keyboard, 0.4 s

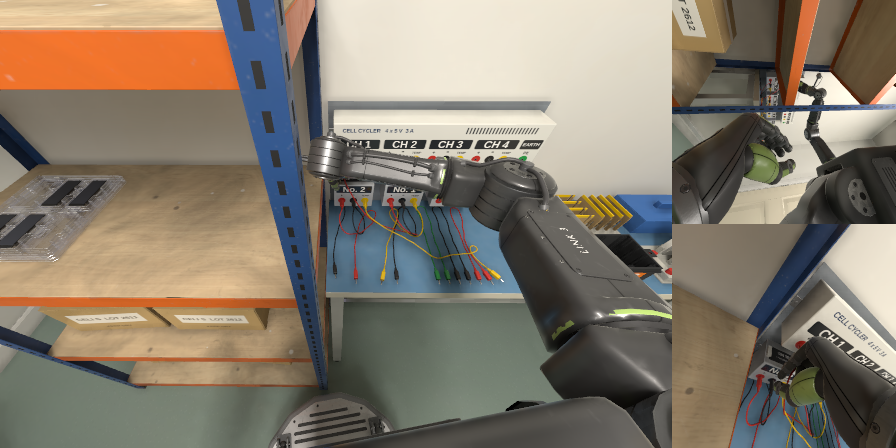R 3 426 527, 5 98 20, 24 -20 95, 0, tips 15 37 124, 16 56 125, 7 39 68, -10 40 66, -21 39 60. L -219 564 -49, 75 -66 5, -7 -15 -99, 10, tips 15 -34 125, 21 -59 126, 4 -59 126, -13 -60 122, -28 -62 109. Base. Head -9 49. Camera 612, 0 74 67, 100 0 0

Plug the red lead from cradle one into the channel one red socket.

R> d6 r5 s24 z2 L> a2 f1 w3 x1 B 0 0 0.1
